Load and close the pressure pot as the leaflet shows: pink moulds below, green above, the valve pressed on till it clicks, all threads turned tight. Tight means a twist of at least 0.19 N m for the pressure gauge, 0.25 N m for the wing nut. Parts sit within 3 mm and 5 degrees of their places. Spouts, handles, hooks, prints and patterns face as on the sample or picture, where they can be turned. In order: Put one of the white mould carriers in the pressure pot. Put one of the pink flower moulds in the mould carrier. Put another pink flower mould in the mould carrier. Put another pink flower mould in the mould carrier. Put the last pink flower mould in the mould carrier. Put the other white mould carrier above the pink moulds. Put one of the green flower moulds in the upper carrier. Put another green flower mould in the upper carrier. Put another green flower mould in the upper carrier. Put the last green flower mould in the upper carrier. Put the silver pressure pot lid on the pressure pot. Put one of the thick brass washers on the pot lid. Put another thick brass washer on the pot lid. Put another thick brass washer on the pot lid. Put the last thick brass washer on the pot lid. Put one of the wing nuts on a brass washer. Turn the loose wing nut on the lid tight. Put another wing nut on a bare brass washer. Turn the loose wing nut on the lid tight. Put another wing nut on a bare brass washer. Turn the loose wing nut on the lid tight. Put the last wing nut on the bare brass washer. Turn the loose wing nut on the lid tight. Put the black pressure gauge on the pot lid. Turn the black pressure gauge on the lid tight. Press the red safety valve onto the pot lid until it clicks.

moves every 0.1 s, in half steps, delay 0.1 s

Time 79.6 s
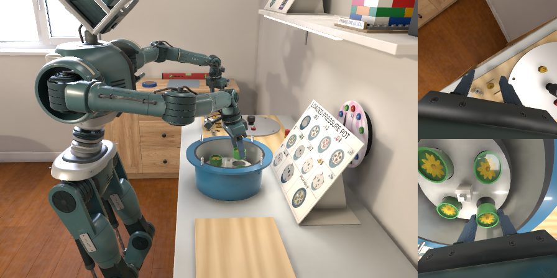C523 R528631530525597507472500596045e480566461 L513632701514598516575500434056e439562662

R501518498
R501526498
R501528498501498498500
R498524499
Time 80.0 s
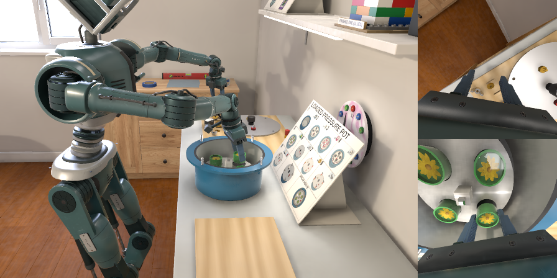C523 R529635530525596508472500596045e479568461 L513632701514598516575500434056e439562662

R498518499500500500513
R500510500
hold
hold
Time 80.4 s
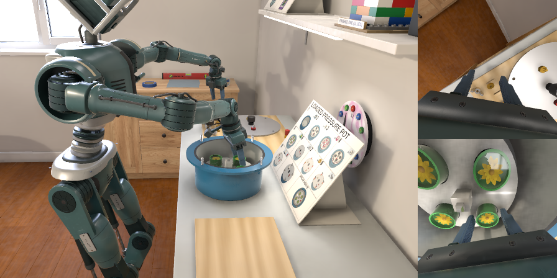C523 R529639530526596508471500596058e479570461 L513632701514598516575500434056e439562662

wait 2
R500488500
R498472496
R494452487502508501500
R491440477502520501500
